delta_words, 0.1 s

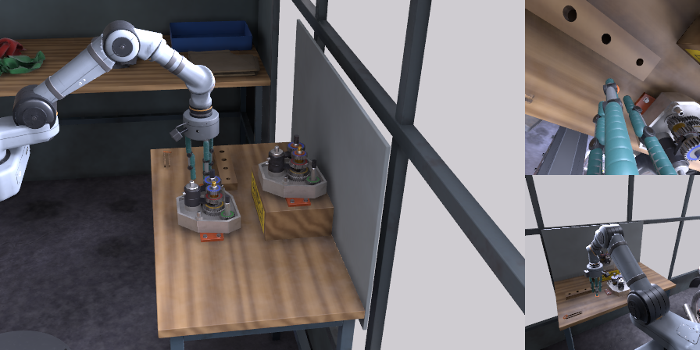R -155 982 1722, 0 100 0, 99 0 -11, 40. Base. Camera 1020, 1 49 87, 100 -2 0

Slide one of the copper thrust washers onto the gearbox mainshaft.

R near 1 tipaway 0
